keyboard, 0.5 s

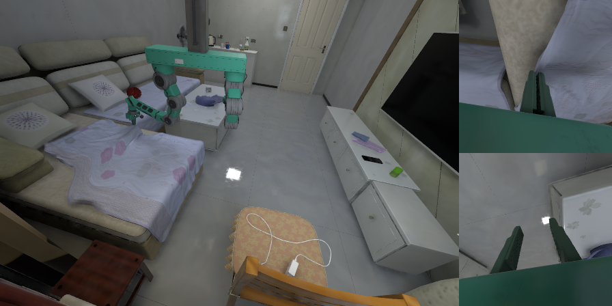R 52 677 1489, 4 98 17, -97 0 24, 50. L -813 823 1341, -23 97 9, -40 -1 -92, 2. Base. Camera 1334, 5 63 78, 100 -9 0

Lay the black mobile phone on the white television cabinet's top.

L> d4 r6 w11 q1 x2
